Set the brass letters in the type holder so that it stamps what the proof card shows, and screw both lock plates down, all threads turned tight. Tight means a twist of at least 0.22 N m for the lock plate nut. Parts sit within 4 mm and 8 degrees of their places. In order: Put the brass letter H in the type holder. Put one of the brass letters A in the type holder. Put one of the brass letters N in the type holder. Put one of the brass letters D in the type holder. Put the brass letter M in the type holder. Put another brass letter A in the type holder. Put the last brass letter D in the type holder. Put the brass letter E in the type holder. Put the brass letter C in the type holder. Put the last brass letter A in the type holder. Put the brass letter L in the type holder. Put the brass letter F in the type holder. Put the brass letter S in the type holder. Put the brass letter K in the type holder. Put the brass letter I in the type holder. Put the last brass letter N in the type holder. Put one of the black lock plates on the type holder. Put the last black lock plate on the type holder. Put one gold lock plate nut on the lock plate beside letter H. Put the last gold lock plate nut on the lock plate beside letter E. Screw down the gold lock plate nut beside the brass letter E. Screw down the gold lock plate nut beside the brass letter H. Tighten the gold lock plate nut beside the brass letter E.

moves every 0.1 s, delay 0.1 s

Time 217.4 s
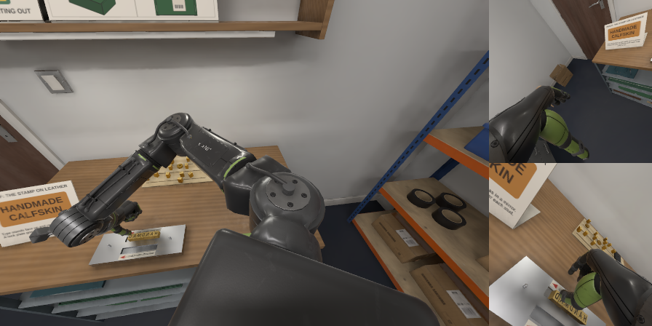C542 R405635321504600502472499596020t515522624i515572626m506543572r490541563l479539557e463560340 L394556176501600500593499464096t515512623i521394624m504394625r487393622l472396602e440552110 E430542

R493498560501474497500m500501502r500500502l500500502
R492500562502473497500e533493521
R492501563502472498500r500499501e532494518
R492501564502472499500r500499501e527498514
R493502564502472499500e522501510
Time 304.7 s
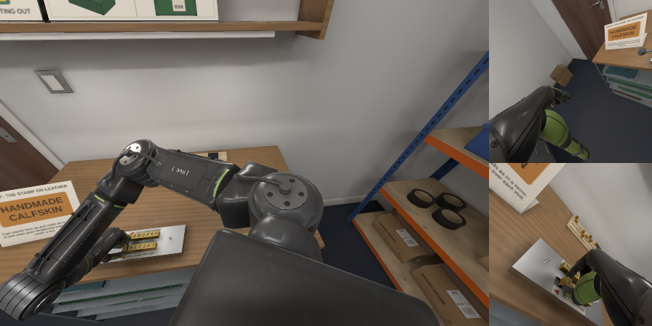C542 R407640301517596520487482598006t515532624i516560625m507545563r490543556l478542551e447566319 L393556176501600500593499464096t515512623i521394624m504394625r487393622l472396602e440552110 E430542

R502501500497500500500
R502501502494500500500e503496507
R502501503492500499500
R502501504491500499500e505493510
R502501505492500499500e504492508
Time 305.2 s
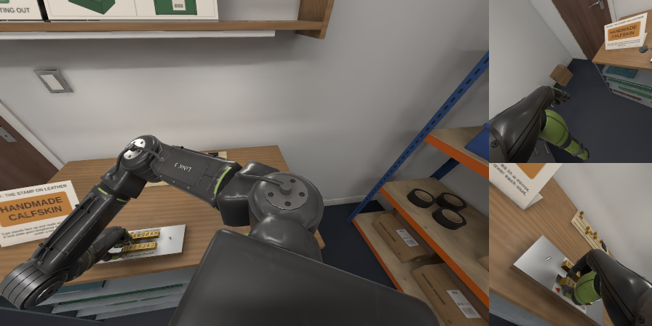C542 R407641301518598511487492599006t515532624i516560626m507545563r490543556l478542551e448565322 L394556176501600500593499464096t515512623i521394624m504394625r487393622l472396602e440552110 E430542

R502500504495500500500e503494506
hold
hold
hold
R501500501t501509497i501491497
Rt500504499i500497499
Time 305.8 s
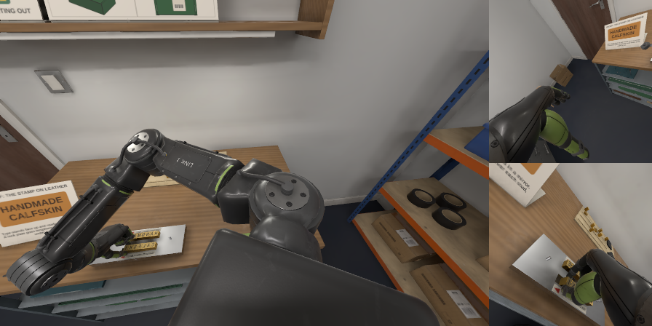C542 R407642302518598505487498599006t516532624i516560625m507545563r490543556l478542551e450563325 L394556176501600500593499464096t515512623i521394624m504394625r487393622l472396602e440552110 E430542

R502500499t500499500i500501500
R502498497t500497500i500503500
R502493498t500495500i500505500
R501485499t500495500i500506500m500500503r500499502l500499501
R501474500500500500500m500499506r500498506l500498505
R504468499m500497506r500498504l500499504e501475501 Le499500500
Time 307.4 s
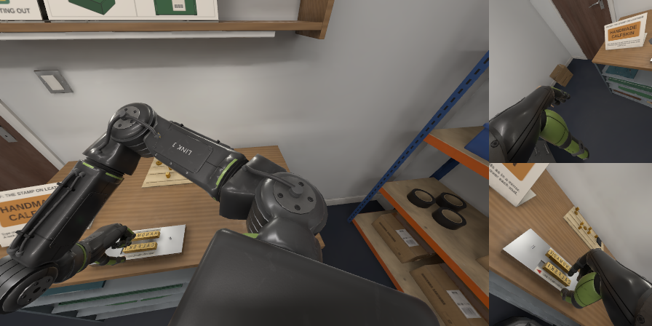C542 R417627295518598505487498599015t515526624i515568626m506543573r490540566l479539560e450548324 L393556176501600500593499464096t515512623i521394624m504394625r487393622l472396602e440553110 E430542

B508503528
B513504544
B515505553
B515506553
B513505545
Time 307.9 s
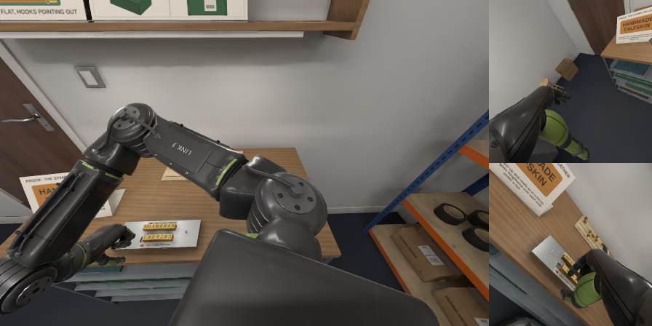C542 R417627294518598505487498599015t515526624i515568626m506543574r490540566l479539560e450548324 L393556176501600500593499464096t515512623i521394624m504394625r487393622l472396602e439553110 E430542

B508503529
B503501512
hold
hold
hold
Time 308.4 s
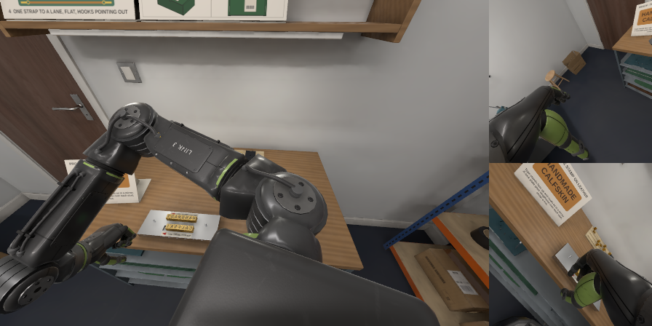C542 R418627295518598505487498599015t515526624i515568626m506543574r490540566l479539560e450548325 L394556176501600500593499464096t515512623i521394624m504394625r487393622l472396602e440553110 E430542

hold
hold
hold
hold
hold
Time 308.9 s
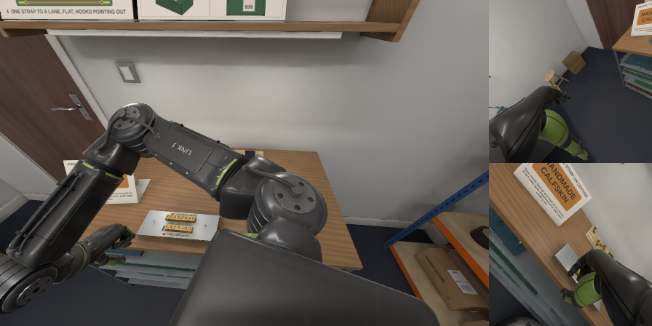C542 R417627295519598505487498599015t515526624i515568626m506543574r490540566l479539560e450548324 L393556176501600500593499464096t515512623i521394624m504394625r487393622l472396602e440553110 E430542

hold
R501500500 L501500501
R501506500e499507499 L501506500e500507500
R501514501e500515499 L501514500e501515500
R501520501e500521500 L502519501e500521500
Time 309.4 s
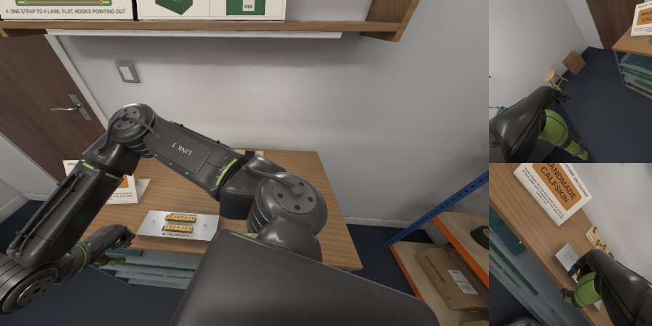C542 R417627294518598505487498599015t515526624i515568626m506543574r490540566l479539560e450548324 L393557176501600500593499464096t515512623i521394624m504394625r487393622l472396602e440553110 E430542

R501519500e500521500 L502518501e498522501
R502514500e500516500 L502514501e498517501
R501507501 L501506501
hold
hold
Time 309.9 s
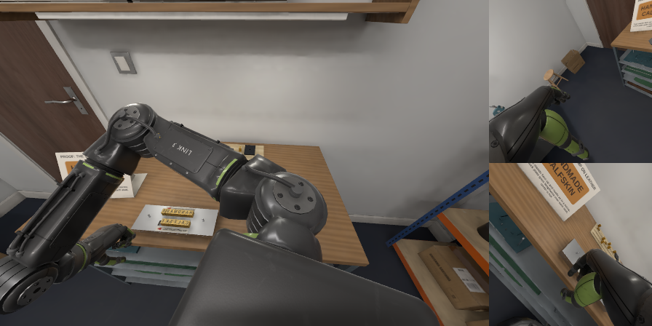C542 R417627295518598505487498599015t515526624i515568626m506543574r490540566l479539560e450548324 L393556176501600500593499464096t515512623i521394624m504394625r487393622l472396602e439553110 E430542

hold
hold
R502496506500499500500t500497500i500503500
R503493514500498499500
R505493528500496498500 L502499501
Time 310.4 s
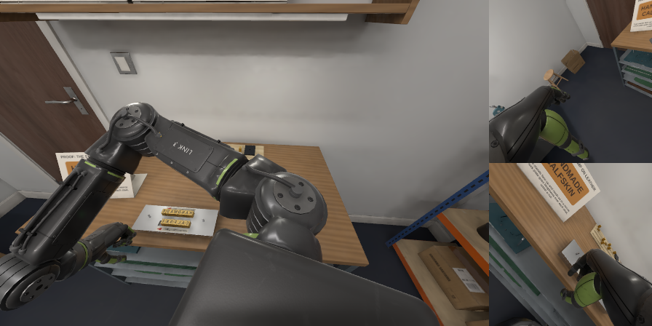C542 R417626296519598505486498599017t515524624i515569626m506543574r490540566l479539560e450548325 L393557176501600500593499464096t515512623i521394624m504394625r487393622l472396602e440553110 E430542

R507495540500494498500
R508497548500493497500
R509498552501493497500e529493529
R509499554501493497500e531492527
R509499556501492497500e533494526
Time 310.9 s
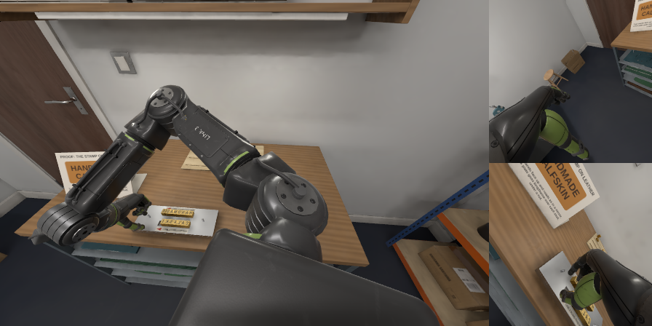C542 R421624320523597508475498597020t515523624i515571626m506543574r490540566l479539560e463544339 L393556176501600500593499464096t515512623i521394624m504394625r487393622l472396602e439553110 E430542

R509499558501491497500
R509500560502491497500e538509526
R509500561502491496500e539514524
R510501562502491496500e539516521
R510500561502491497500e538512517
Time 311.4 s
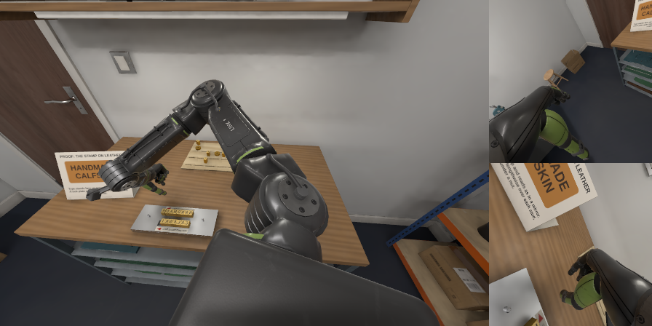C542 R426624352529595514459499591020t515523624i515571626m506543574r490540566l479539560e483545353 L393556176501600500593499464096t515512623i521394624m504394625r487393622l472396602e439553110 E430542

R510501561502491497500e534512513
R510500561502491497500
R510500561503491497500
R510501561503491497500
R510501561503491497500
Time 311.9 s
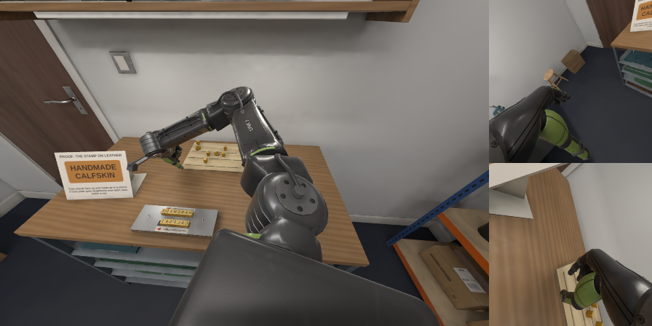C542 R432625386533592522444500583020t515523624i515571626m506543574r490540566l479539560e500551359 L393556176501600500593499464096t515512623i521394624m504394625r487393622l472396602e439553110 E430542

R509500561503491498500
R509500560503491498500
R509500561503491498500
R509500560503491498500
R508500556503491498500
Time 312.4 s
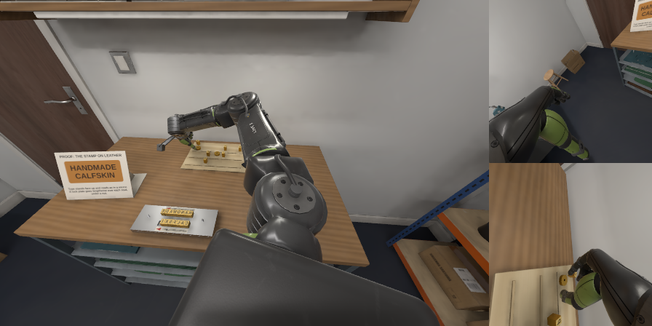C542 R438626421534589532431500573020t515523624i515571626m506543574r490540566l479539560e505555360 L393556176501600500593499464096t515512623i521394624m504394625r487393622l472396602e439553109 E430542

R506500549503492499500
R504499535503494500500
R502499521502496500500
R500499509
hold
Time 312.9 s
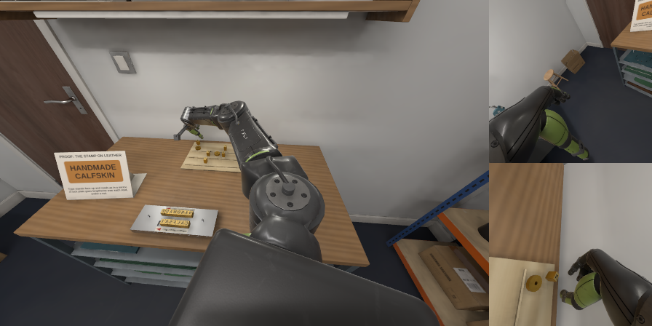C542 R441626441533586538424500565020t515523624i515571626m506543574r490540566l479539560e497560358 L393556176501600500593499464096t515512623i521394624m504394625r487393622l472396602e439553109 E430542

hold
hold
hold
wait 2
R500498498
hold
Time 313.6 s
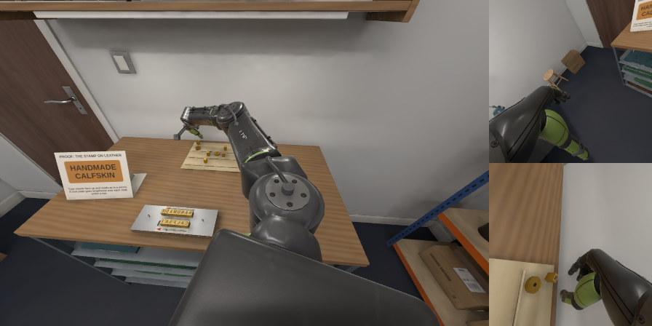C542 R441626441532586539424500564020t515523624i515571626m506543574r490540566l479539560e497561358 L393556176501600500593499464096t515512623i521394624m504394625r487393622l472396602e439553109 E430542

hold
R501499499
hold
R499503497t500506500i500493500
R496509494
R495514493500499499500t500506500i500493500
R497514495t501505500i501493500
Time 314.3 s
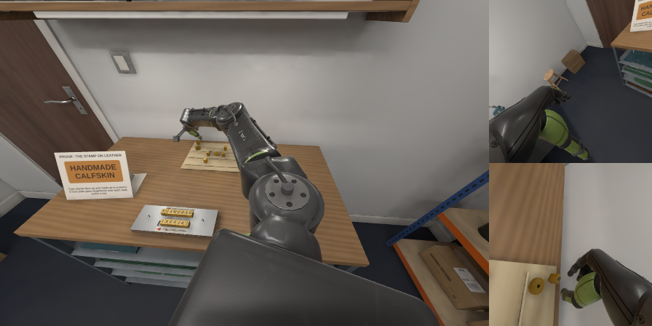C542 R440628440532586538424500565013t515527624i515566626m506543574r490540566l479539560e496562358 L393556176501600500593499464096t515512623i521394624m504394625r487393622l472396602e439553109 E430542

R499510497t500504500i501493500
R500504499t500504500i501493500
R501501499t500502499i500496498
Rt501507498i501492497m500500498r500500498l500500499
R501499499t502511496i502488495m500500497r500500497l500500497
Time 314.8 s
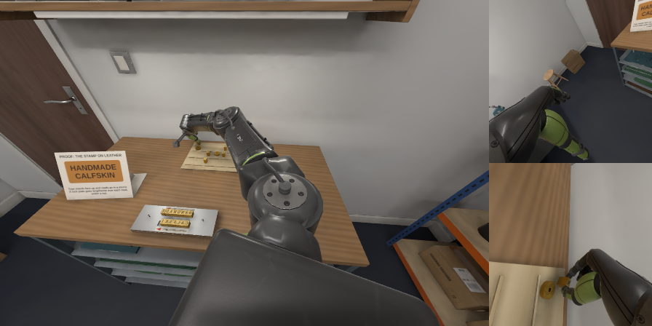C542 R438633439533586539423500564007t515530625i516560627m506543574r490540566l479539560e494564357 L393556176501600500593499464096t515512623i521394624m504394625r487393622l472396602e439553109 E430542

Rt502512496m500500497l501500497
R500495499i502488496m500500497r500500497
R501489499m500500497r500500497l501501497e503492501
R501480495500498500500t501511497m500500497e510485504
R500473488499494500500m500500497r500500497l500500498e521481506
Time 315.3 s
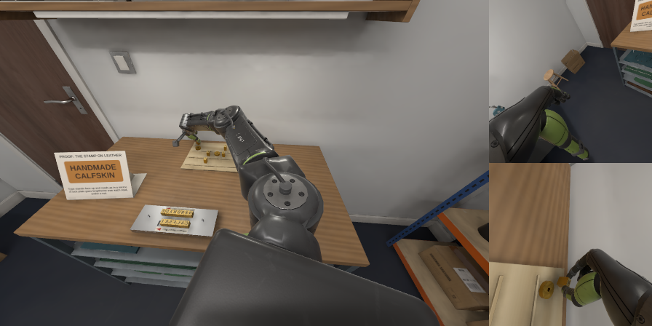C542 R439632439533586539423501564006t515531624i516559625m506544570r490540562l479539556e495563357 L393556176501600500593499464096t515512623i521394624m504394625r487393622l472396602e439553109 E430542

R500474476499488500500m500500497l500500498e533481506
R499482461499481500500t501512497m500500497r500501497l500500498
R498490449498475499500
R498494443498472499500m500500497l500501499
R498496440498470499500r499501499l500501499
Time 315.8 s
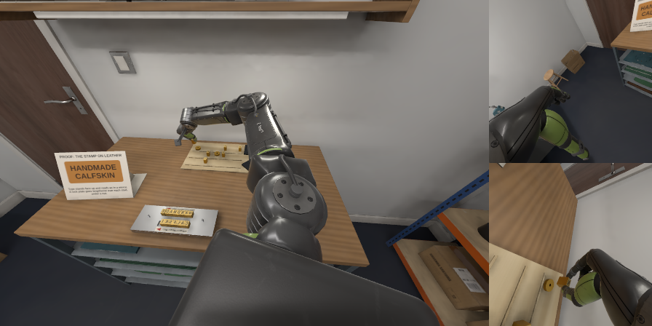C542 R437622423522587545408502540006t515531624i516559625m506544566r490541558l479540552e513555361 L393556176501600500593499464096t515512623i521394624m504394625r487393622l472396602e439553109 E430542

R497497438498468498500
R496498437498467498500m500501499r500501499l500501499
R496499436498467498500
R497499435498466497500
R497499435498466497500r500501499
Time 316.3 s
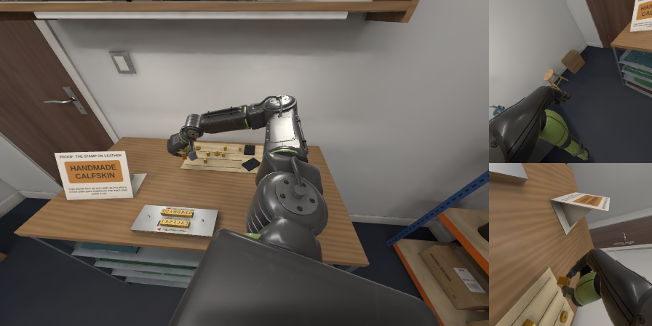C542 R434621390496588548402506482006t515531624i516559625m506545563r490542556l478541551e530557360 L393556176501600500593499464096t515512623i521394624m504394625r487393622l472396602e439553109 E430542

R496499436499467497500
R496499435499466497500
R496500436499466497500e488495502 Le500500501
R495500438500468498500e482493502
R495500441500469498500
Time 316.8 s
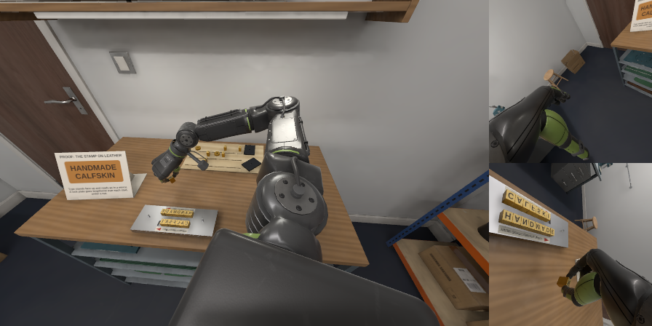C542 R431621354474589537432510427006t515531624i516559625m506545563r490543556l478542551e530556360 L393556176501600500593499464096t515512623i521394624m504394625r487393622l472396602e439553110 E430542

R496502445500471498500
R497502449500473498500
R497503454501476498500
R497506464501481499500e472496499
R498511476500487499500
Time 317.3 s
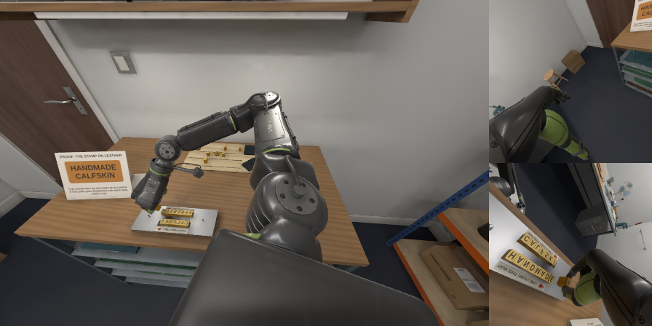C542 R428622325461590521479513403006t515531624i516559625m506545563r490543556l478542551e517554361 L393556176501600500593499464096t515512623i521394624m504394625r487393622l472396602e439553110 E430542

R500512487500493500500
R501510495
R501506499
hold
hold
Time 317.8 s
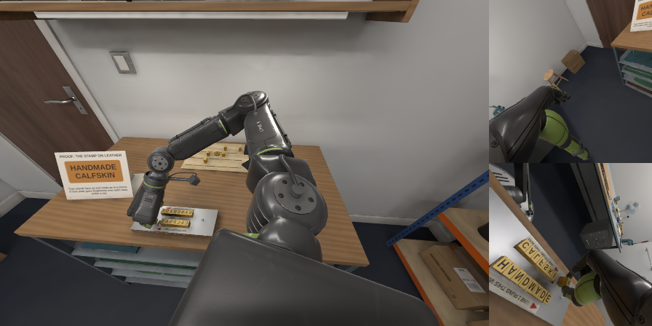C542 R427628318460590516492514401006t515531624i516559625m506545563r490543556l478542551e510554361 L393556176501600500593499464096t515512623i521394624m504394625r487393622l472396602e439553110 E430542

hold
R502499501499500499500
R504500501
R506501500500500498500
R506502500
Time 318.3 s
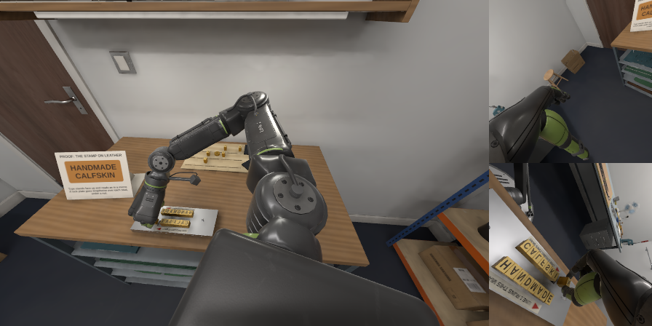C542 R428628318461591515492513401006t515531624i516559625m506545563r490543556l478542551e511554361 L393556176501600500593499464096t515512623i521394624m504394625r487393622l472396602e439553110 E430542

R505501500500500498500
R506501500500501498500
R504502500
R502504500500500499500
R501504499500499500500
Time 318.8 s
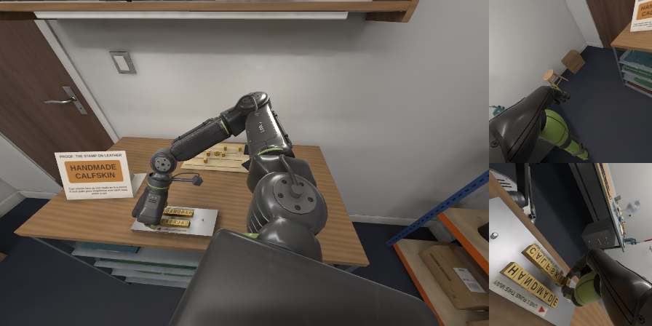C542 R430630318464592516491514401006t515531624i516559625m506545563r490543556l478542551e511555361 L393556176501600500593499464096t515512623i521394624m504394625r487393622l472396602e439553110 E430542

R500501498500500502500
R501499498499500502500
R501499498498500502500
R501500499495499504500
R502502501493499505500t502512497i501490497
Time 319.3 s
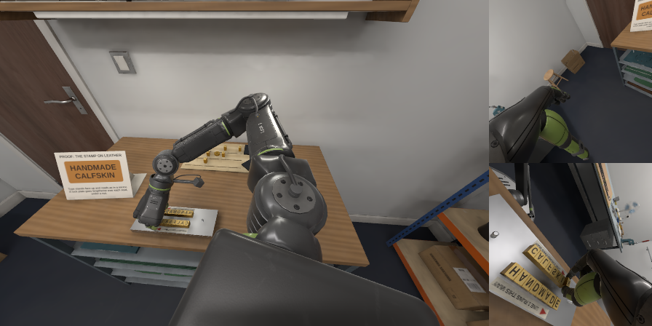C542 R430630317461591514492511401006t515531624i516558625m506545563r490543556l478542551e512555361 L393556176501600500593499464096t515512623i521394624m504394625r487393622l472396602e439553110 E430542

R502503503492500505500
R501502503492500505500
R501501502494500504500
hold
hold
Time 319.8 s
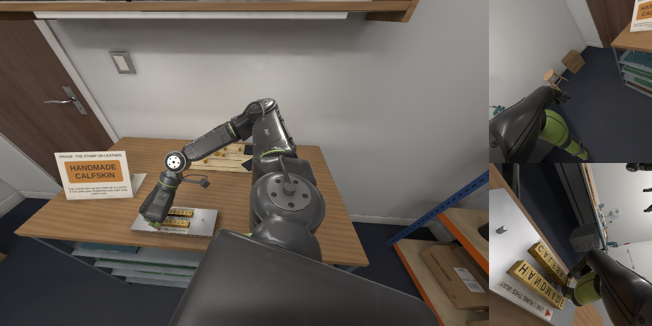C542 R430631318453588503491498400006t515531624i516559626m506545563r490543556l478542551e518559361 L393556176501600500593499464096t515512623i521394624m504394625r487393622l472396602e438553110 E430542

Rt502511497
R500501500t501505499i501495499
R500501499t500499500i500501500
R500501498t500498500i500502500
R500499496t500496500i499504500
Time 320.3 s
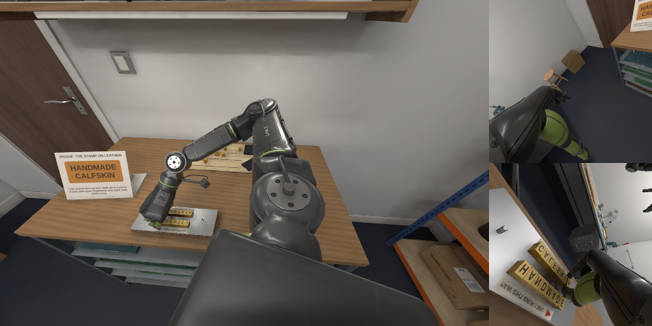C542 R430632318453588503491498400008t515529624i516560626m506545563r490543556l478542551e518559361 L393556176501600500593499464096t515512623i521394624m504394625r487393622l472396602e438553110 E430542

R500493497t500491500i499512500m500499503r500499502l500499501
R502486500500501500500t500491500m500498504r500499504l500499503
R511483510499509499500t500494500m500499507r500497505l501497504
R521482520499518497500t500501500i500502500m500500504r500499506l501499505
R530487528499524495500m500500503
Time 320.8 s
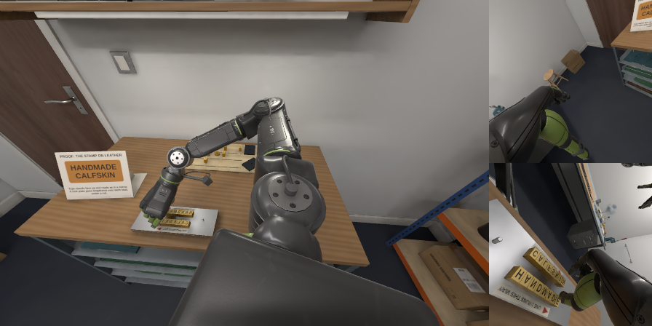C542 R434626321455589506482498402023t515519624i515572626m506543569r490540560l479539554e523558361 L393556176501600500593499464096t515512623i521394624m504394625r487393622l472396602e439553110 E430542

R535492532498529494500m500500502r500501503l500500503
R537495534497531494500m500500502r500500502
R536497535496532494500m500500502r500500502l500500502
R536499536496532494500m500500502e547508477
R536498537496532495500m500500502e543509475
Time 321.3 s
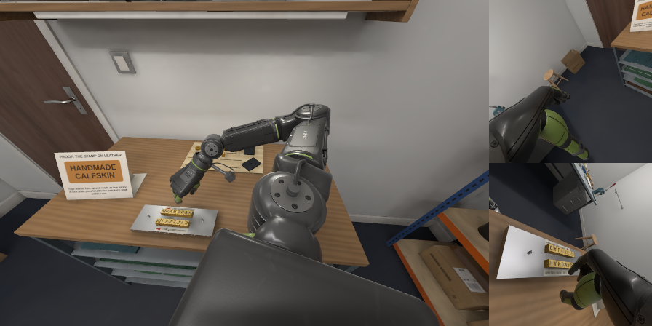C542 R453623339473594522432498427021t515522625i515572626m506543572r490541565l479539559e550560353 L393556176501600500593499464096t515512623i521394624m504394625r487393622l472396602e438553110 E430542

R536498537495532496500m500500502e539506474
R536499537494532496500m500501502r500499501e534503475
R536500537494532497500e528502476
R537500538494532497500e525501477
R537499538493532498500e520502479
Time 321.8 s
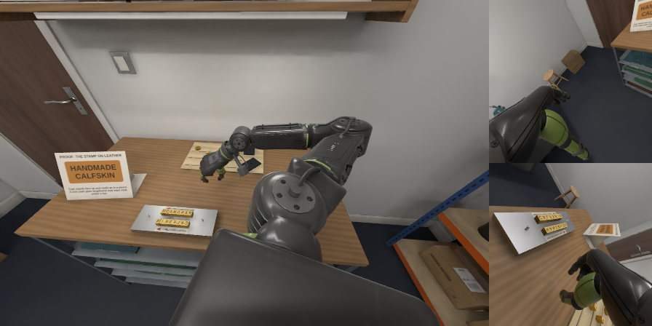C542 R474623359494597522402498480021t515522625i515572626m507544574r490540566l479539559e570563339 L393556176501600500593499464096t515512623i521394624m504394625r487393622l472396602e438553110 E430542

R536499538493532499500
R536499538494532500500
R537500538494532501500e513501484
R537501537494531502500e510505486
R535501536495530502500e507503490
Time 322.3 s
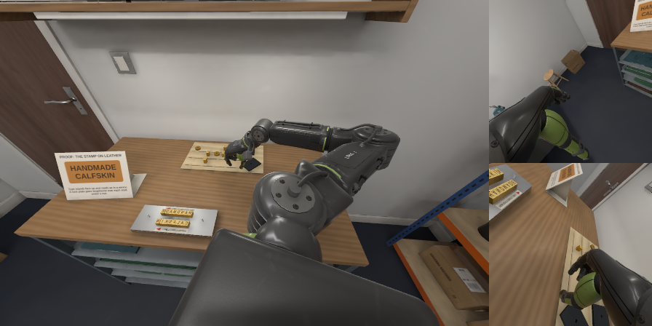C542 R496623379503600509408499540021t515522625i515572626m507544575r490540566l479539559e579564329 L393556176501600500593499464096t515512623i521394624m504394625r487393622l472396602e438553110 E430542

R533502534495528502500e504502494
R530504530496525503500e502504496
R521508522498519502500
R512511514499512501500
R505510506
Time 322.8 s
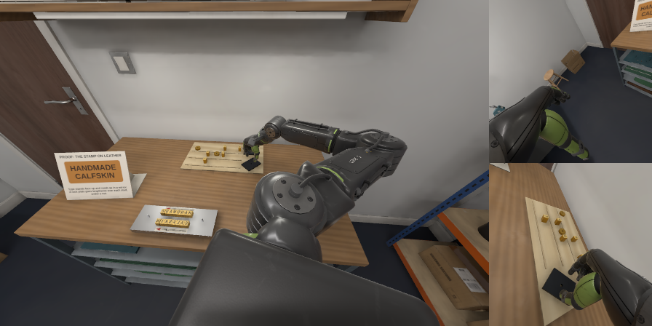C542 R511626394500600501435500576021t515522625i515572626m507544575r490540566l479539559e581565325 L393556176501600500593499464096t515512623i521394624m504394625r487393622l472396602e438553110 E430542

R501507502500502500500
R499504500
hold
hold
hold
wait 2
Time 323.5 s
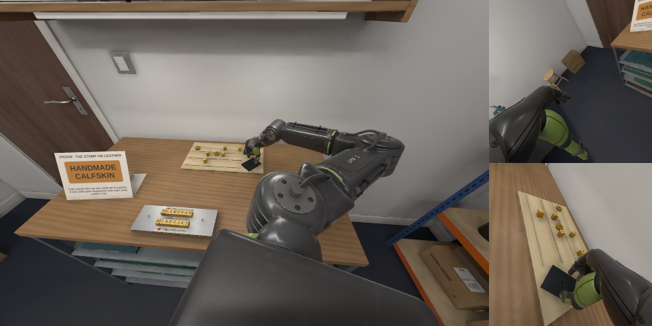C542 R512629395500600500438500578021t515522625i515572626m507544575r490540566l479539559e581566325 L393556176501600500593499464096t515512623i521394624m504394625r487393622l472396602e438553110 E430542

R498499500
hold
R498500500
hold
hold
R499502501499500500500t500495500i500505500
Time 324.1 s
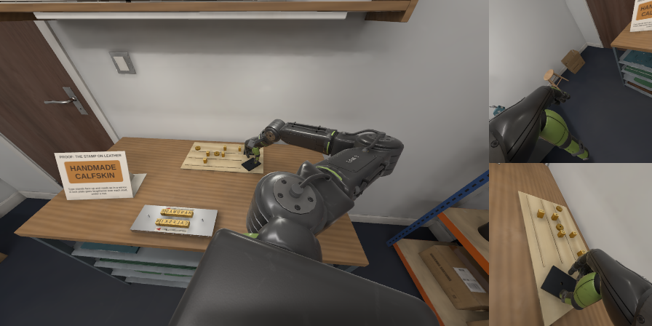C542 R512629395500600500438500578021t515522625i515572626m507544575r490540566l479539559e581566326 L393556176501600500593499464096t515512623i521394624m504394625r487393622l472396602e438553110 E430542

R499505501499499501500t500485500i500515500
R499508501499499501500
R499511501499500501500
R498512501499500501500
R499511500
